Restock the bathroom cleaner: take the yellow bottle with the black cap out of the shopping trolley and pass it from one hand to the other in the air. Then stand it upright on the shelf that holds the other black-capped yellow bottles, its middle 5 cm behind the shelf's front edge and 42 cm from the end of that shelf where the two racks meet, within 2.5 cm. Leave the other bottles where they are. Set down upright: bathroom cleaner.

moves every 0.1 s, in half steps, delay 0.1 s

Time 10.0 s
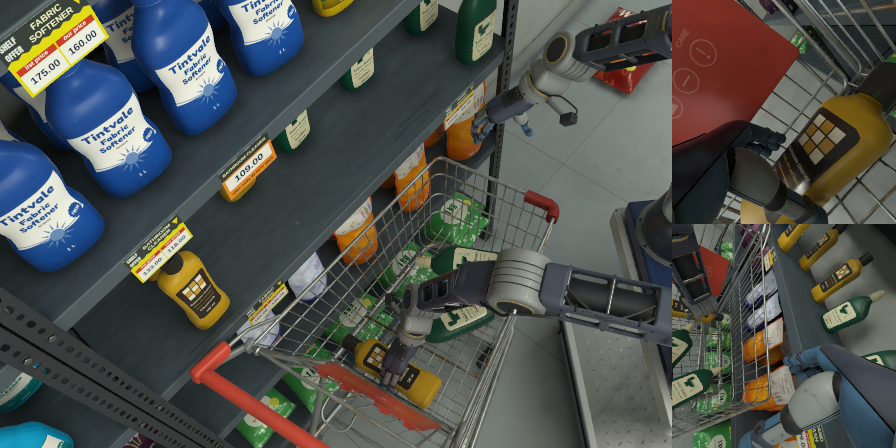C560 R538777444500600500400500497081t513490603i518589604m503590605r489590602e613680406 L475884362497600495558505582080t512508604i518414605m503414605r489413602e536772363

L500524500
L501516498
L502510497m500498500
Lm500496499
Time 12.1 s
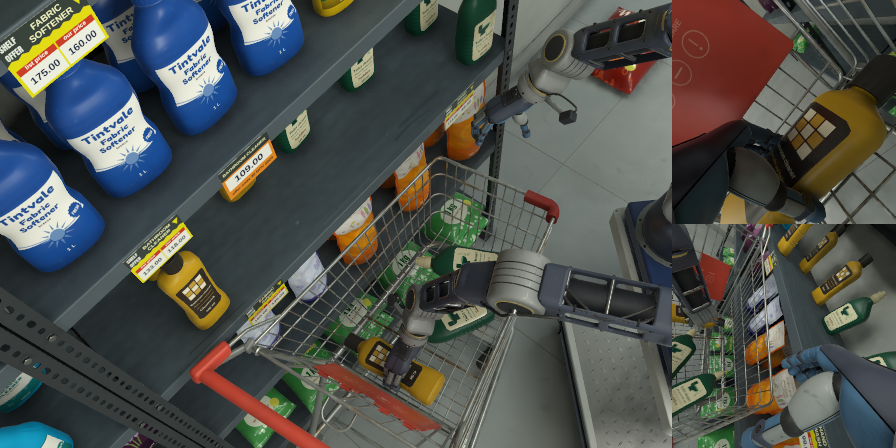C560 R538776442501600496400501496077t513494604i518584605m503585605r490585602e612680406 L476884363497600495558505581071t513502605i517418606m503419606r489419603e537772364

R494488482487496497500t500506501i500498500m500498500 L524394514
R493486479484496498500t500519501i500490501m500494500 L527388514504504498500
R493486479482496496500t500499500i500499500m500499500 L530392514510508497500
R493484477480496497500t500496499i500502499 L528406507518516499500
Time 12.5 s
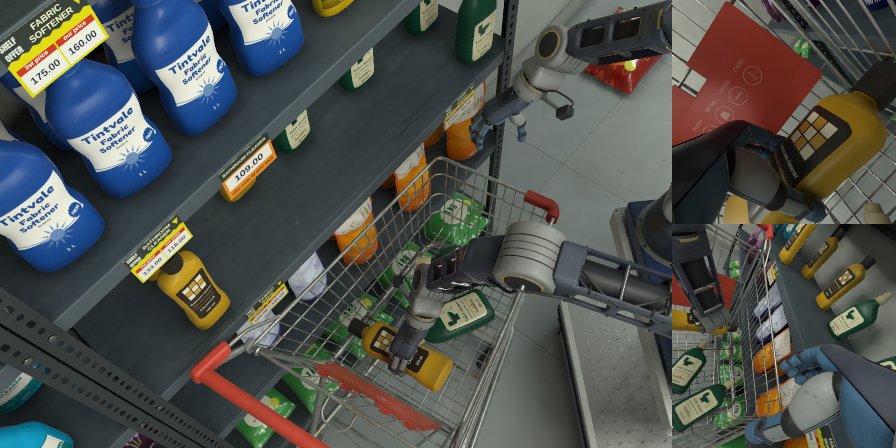C560 R536774438503599486400502493063t513503605i518578606m503580605r490580602e611680407 L481864366497600497559504581071t513503605i517419606m503420606r489419603e540750365

R493482474480494497500i500505499 L527426501524522499500
R490482474480494497500 L525440497527526498500
R490484474478496495500 L524444499527526498500
R493484474478496495500 L524446496528526500500
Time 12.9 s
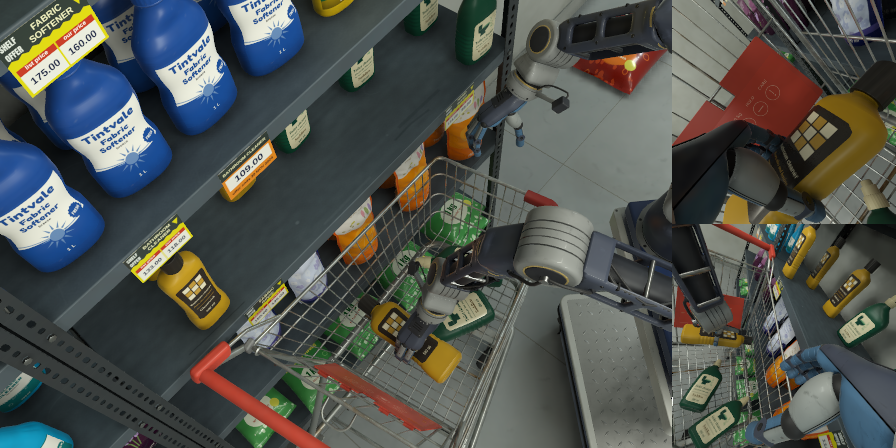C560 R534770433507596472401504489067t513500604i518579605m503580605r490580602e608681408 L487847368498599513570492571071t513503605i518418606m503420606r489419603e545730358

R493482474480496497500 L522448497530526498500t500452494r501507500
R490482474480496497500 L524448496528526497500
R491484473478494495500 L525448497528526497500
R491484473478494495500 L525450497530526498500
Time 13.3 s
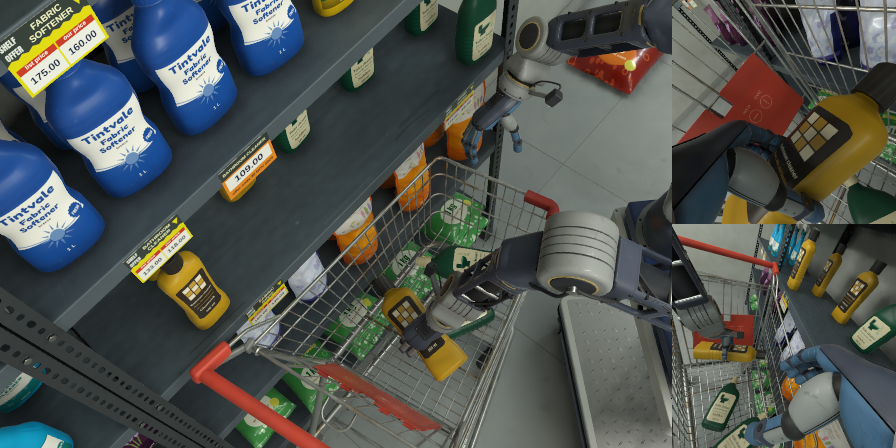C560 R532767427511590458401505486068t513499604i518579605m503580605r490580602e605681410 L492837368504594533582478553071t512503605i518418606m503419606r489419602e550717347

R491482473480496497500 L522450497530526498500
R490482474480496497500 L520448498528526500500
R490484474478496495500 L520446500528526500500
R491486473478496495500 L521448499530526498500t504453494i499519502r500509501
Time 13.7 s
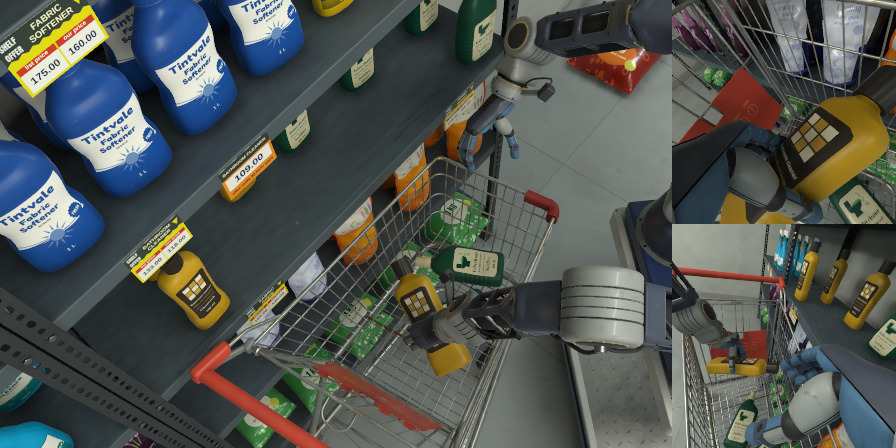C560 R530763421516582445402506481068t513499604i518579605m503580605r490580602e602682411 L497827368514585551590468530071t510502605i518418606m503419606r490418602e553712324

R491484473480494497500 L521448499530526498500
R493482474480494497500 L521448499528526500500
R491484473478496495500 L520448500528526500500
R491484473477496497500 L520450500530526498500
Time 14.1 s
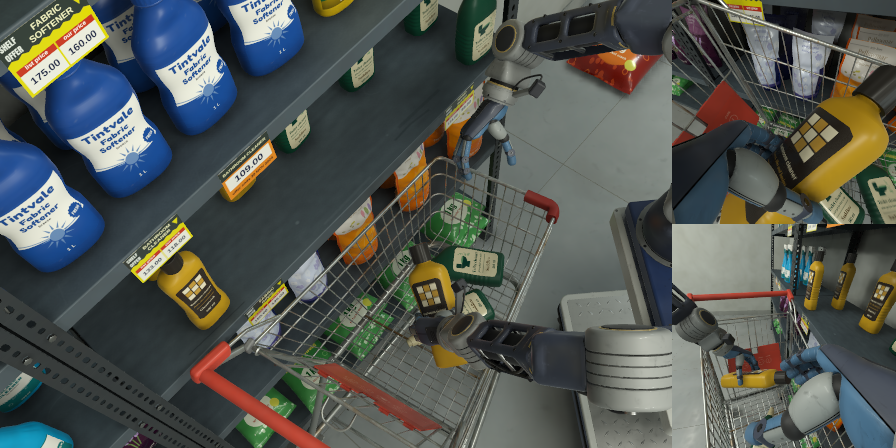C560 R528760414521572434403506476068t513499604i518579605m503580605r490580602e597683413 L502816369525573563593463505071t510502605i517418606m503419606r489418602e557712306

R490484474477496497500 L520450500530526498500t505453494i500519502
R490484474478496495500 L520450500530526498500
R491484473480494497500 L520450500530526498500
R491484473480494497500 L522452502528526497500
